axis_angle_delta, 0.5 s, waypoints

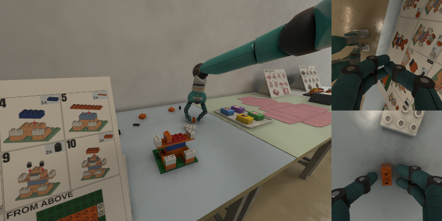R 503 -506 24, 2 2 -100, 75 66 3, 28, tips 0 -23 145, 12 22 146, -12 22 146. L 360 152 217, -1 0 -100, 100 -4 -1, 0, tips 0 5 145, 12 -3 146, -12 -4 146. Base. Head -38 23. Camera 181 -57 291, 72 -57 -39, -62 -78 0

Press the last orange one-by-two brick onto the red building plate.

right position: 0.0 0.0 0.0; rotation: -0.67 -0.73 -0.09 0.1; gripper: 1.7; thumb: 0.0 0.7 0.0; index: 0.0 -0.6 0.0; middle: 0.0 -0.6 0.0
left position: 0.0 0.0 0.0; gripper: 0.0; thumb: 0.0 -0.1 -0.1; index: 0.0 0.2 -0.1; middle: 0.0 0.1 0.0
